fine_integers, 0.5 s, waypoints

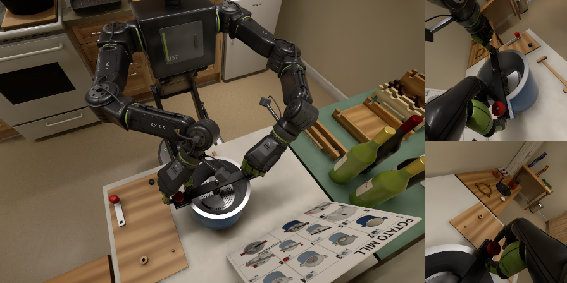R 609 -210 180, 1 1 -100, 20 -98 -1, 24, tips 15 20 124, 15 74 125, 7 44 72, -10 40 63, -21 40 57. L 617 31 180, -1 0 -100, -19 98 0, 23, tips 15 -21 124, 15 -73 126, 6 -44 72, -10 -40 64, -21 -39 56. Base. Camera 849 -214 759, -53 24 -81, 41 91 0
60927,-20981,18000,-31191,-3138,-131,2368,1544,2032,12411,1473,7412,12526,651,4387,7191,-959,4021,6309,-2142,3986,5739,61671,3069,18022,3060,-31186,57,2262,1471,-2088,12426,1490,-7314,12554,602,-4386,7181,-964,-4041,6354,-2143,-3923,5580,0,0,0

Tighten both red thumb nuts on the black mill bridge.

60951,-21092,18063,-27548,-15085,-84,2301,1527,2048,12411,1475,7291,12526,649,4393,7336,-960,4043,6585,-2156,3887,5971,61527,3225,18144,14956,-27580,67,2271,1483,-2060,12429,1478,-7270,12557,599,-4380,7443,-964,-4057,6537,-2112,-3927,5875,23,-8,-4
